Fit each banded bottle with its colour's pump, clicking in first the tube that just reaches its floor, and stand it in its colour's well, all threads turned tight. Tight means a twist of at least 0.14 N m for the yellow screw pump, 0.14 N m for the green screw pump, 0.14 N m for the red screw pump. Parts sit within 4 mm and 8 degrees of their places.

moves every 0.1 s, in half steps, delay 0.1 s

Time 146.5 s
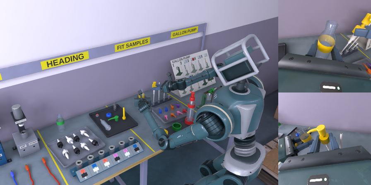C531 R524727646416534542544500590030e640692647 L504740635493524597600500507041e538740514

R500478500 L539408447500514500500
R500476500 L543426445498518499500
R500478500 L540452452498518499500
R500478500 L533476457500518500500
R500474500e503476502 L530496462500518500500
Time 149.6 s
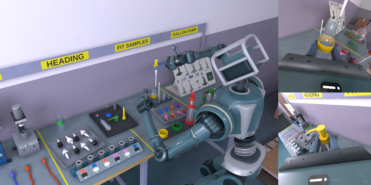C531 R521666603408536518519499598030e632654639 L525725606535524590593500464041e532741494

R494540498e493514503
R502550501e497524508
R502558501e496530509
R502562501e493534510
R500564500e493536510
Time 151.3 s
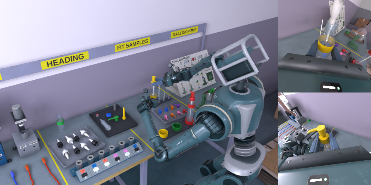C531 R519694603408536518518499598030e627669642 L525725606536524590593499463041e532741494

R501520498
R503528500499500502500
R503530500
R502530501
R500526500
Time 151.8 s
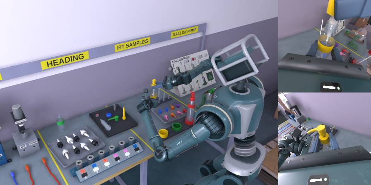C531 R520700603408535517518499598030e627673642 L525725606536524590593499463041e532741494

R500522500e499510502
R500518500e497502498
R500516500e497504498
R500510500e498506499
R500506500e498504499
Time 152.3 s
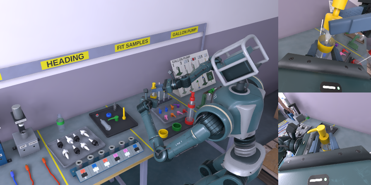C531 R520706603408535517518499598030e627676642 L525725606535524590593500464041e531741494

Re498502499
R500502500
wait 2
R500504500498500499540
R500504500498500496540
R500504500498500486540
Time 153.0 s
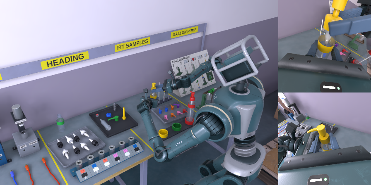C531 R520706603408536517518500598036e627677642 L525724606536524590593500464041e531742494

R499502502496500472540
R499502502493500455538e481448481
R500502500491500444500
R502502497489500437500
R504502498486500431500
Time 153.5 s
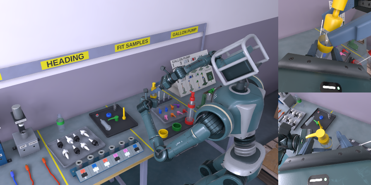C531 R520707603424563515519499598076e623666638 L525724606536524590593500464041e532741494

R505502496486500428500
R506504495487498429500
R506502495493490435500
R505500496494478444500
R506498499498456459500
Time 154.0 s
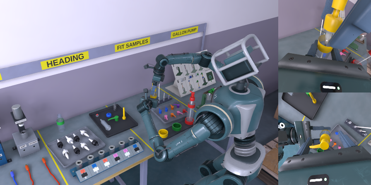C531 R521708602484599503513499599087e604661622 L525725606535524590593499464041e532741494

R503500502500434476500
R502500504502418487500
R500500503501406496462
R499500502500400500500e500500497
R499500502499398502500
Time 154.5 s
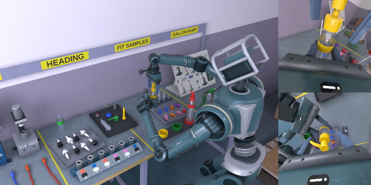C531 R522707602501600500452501588083e595665611 L525725606536524590593499463041e532741494

R500498500499406502500
R500500500500418500500
R500502500500436500500
R500502500500458500500e503496500
R500500503500478500500
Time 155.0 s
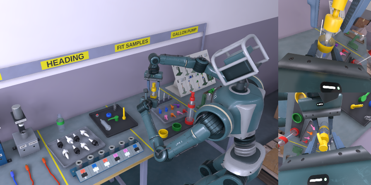C531 R522708602502600500402502521049e594666611 L525725606536524590593499463041e532741494

hold
hold
hold
hold
R502502497500500500491
R505502496500500500475
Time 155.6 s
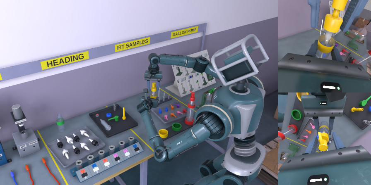C531 R522708602502600500401502515048e595665611 L525725606536524590593500463041e531741494

R504502498
hold
hold
R500500500500504500500
R500500500500528500500
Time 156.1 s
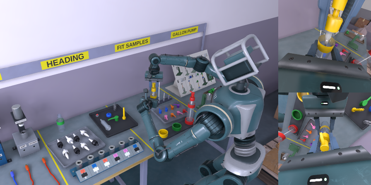C531 R522708602502600500401502515030e595665612 L525725606536524590593499463041e531741494

R500500500502556501500
R500500500502580501500
R500502500500598500500e500494500
R500502500501606498500
R500500500501606498500
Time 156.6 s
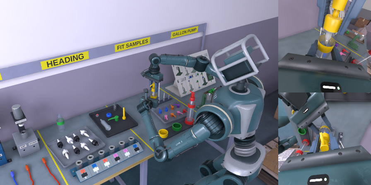C531 R522708602501600500433501574030e596664612 L525725606536524590593500463041e532741494

R501500498501608498500
R501502498501608498500e504492498
R501502498501606498500
R501500498501606498500
R501502498501608498500e500496497
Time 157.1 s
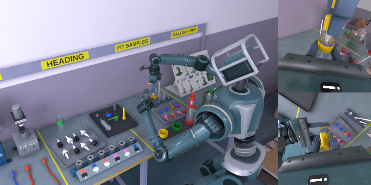C531 R522708602501600500530499595030e596663612 L525725606536524590593499463041e532741493

R501502498501606498500
R502502497498608499500e500490497
R502502497498608499500
R501500496501608498500
R501500496500606497500
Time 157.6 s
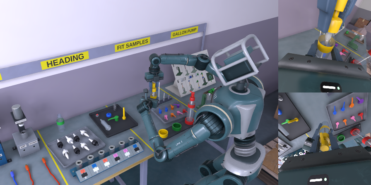C531 R522708602500600501597499524030e596661612 L525725606536524590593499463041e532741493

R500502497498606499500e501492496
R500502497498608499500
R501500496500606500500
R501502496500604500500
R500502497498590499500e502492494
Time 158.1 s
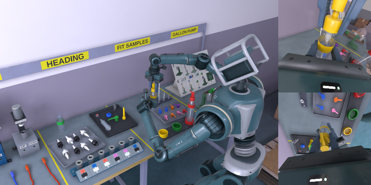C531 R522708602501600501571500430030e596659611 L525725606536524590593499463041e532741493

R500500497498568499514
R500500497498538499500
hold
hold
R500500500500496500540
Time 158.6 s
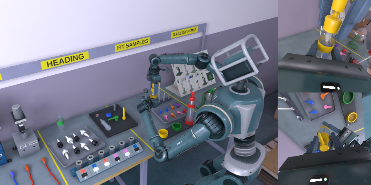C531 R522708602501600500536500407044e596658610 L525725606535524590593500464041e531741494

R500500500500472500540
R500500500500444500534
R500500500499420502500
R500500500499400502500e502502504
R500500500500392500500
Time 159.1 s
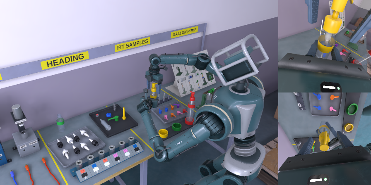C531 R522709602501600500576499435084e596660611 L525725606536524590593500463041e531741494

R500498500500392500500
R500500500499390502500
R502500501499392502500e499502504
R500500500500392500500
R500500500500392500500
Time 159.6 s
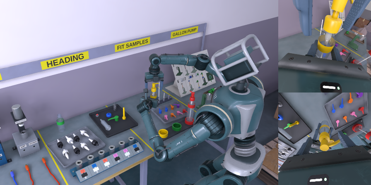C531 R522708602501600500595499532087e596661612 L525725606536524590593499463041e531741494

R500502500498390499500
R499500502500392500500e498504499
R500500500499394502500
R501500498500392500500
R500500500500392500500e498502499
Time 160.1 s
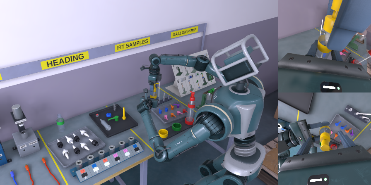C531 R522708602501600500520500598087e596663612 L525725606536524590593500463041e531741494

R500500500498392499500
R500500500499392502500
R500500500499392502500
R500498500500392500500e498500499
R500500500500392500500
